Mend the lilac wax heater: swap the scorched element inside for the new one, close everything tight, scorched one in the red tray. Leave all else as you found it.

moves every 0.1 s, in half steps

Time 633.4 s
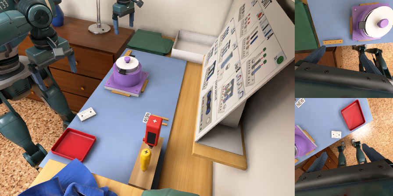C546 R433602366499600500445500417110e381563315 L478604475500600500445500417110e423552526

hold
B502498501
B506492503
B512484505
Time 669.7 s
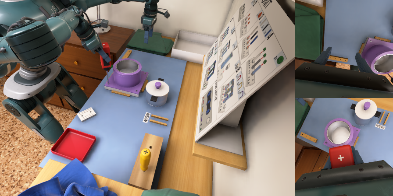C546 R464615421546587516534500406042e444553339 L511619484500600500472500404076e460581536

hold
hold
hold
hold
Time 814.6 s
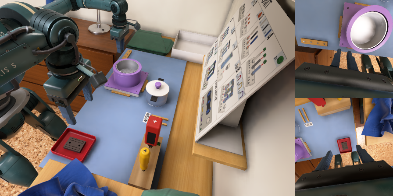C546 R463593325500600500473500404076e417550268 L475624459500600500465500406020e411579494

L502502606e455496511
L501512602500496500500e462500507
L498528594
L499558567502494499500
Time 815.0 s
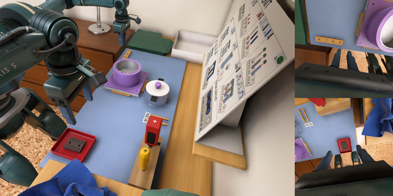C546 R463593325500600500473500404076e417550268 L475629480500600499467499406020e403578496

L501584537502492499500
L500594515502492499500
L499586502502494499500
L499560498
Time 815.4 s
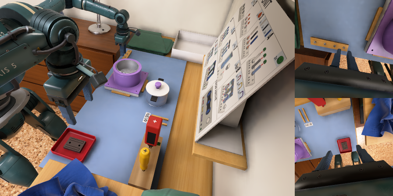C546 R463593325500600500473500404076e417550268 L475646483500600500472500404020e403577496

L500534500
L500514500
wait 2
L500500500
L500502500
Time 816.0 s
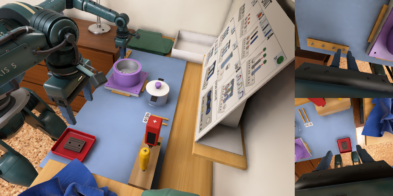C546 R463593325500600500473500404076e417550268 L475650482500600500472500404020e403577496

L500514500
L500528500
L500530500
L500522500
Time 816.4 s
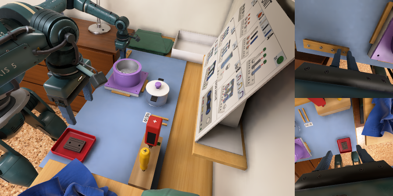C546 R463593325500600500473500404076e417550268 L475654483500600500472500404020e405578496

L500512500
hold
hold
L500504500501500502480
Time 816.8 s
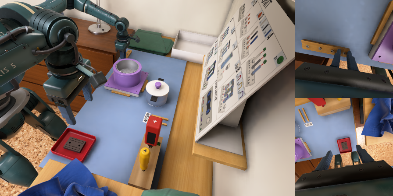C546 R463593325500600500473500404076e417550268 L475656483501600500472500404020e405578496

hold
L500504500
hold
L500500500
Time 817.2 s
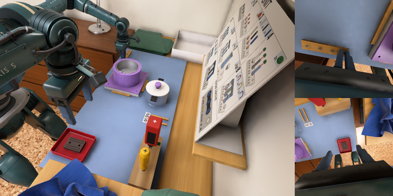C546 R463593325500600500473500404076e417550268 L475656482500600500472500404008e405578496

L500480500
L500454500
L500424500e482500503
L499404498e484504503
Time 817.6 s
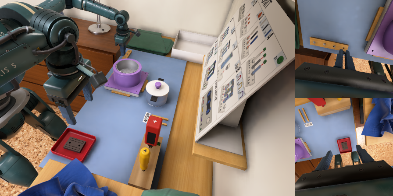C546 R463592325500600500473500404076e417550268 L475644482500600500472500404008e403577496

L500398492
L496404480
L490428451
L485454421
